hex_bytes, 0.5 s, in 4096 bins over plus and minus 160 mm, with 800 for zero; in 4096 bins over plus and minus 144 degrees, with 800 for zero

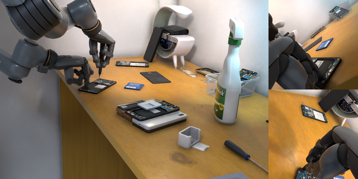R -110 314 1187, -1 100 1, 58 0 81, 0, tips 17 38 123, 24 53 124, 6 56 124, -14 43 56. L -143 361 1089, 43 88 22, -77 48 -41, 0, tips 23 -44 81, 23 -40 120, 6 -44 75, -13 -40 67. Base. Camera 377, 1 32 95, 100 -4 0

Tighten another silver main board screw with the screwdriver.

7C87EA801801800ADCFFF800800800800800800800800800800800800800800800800800800FFF800800800800800800800800800800800800800800800
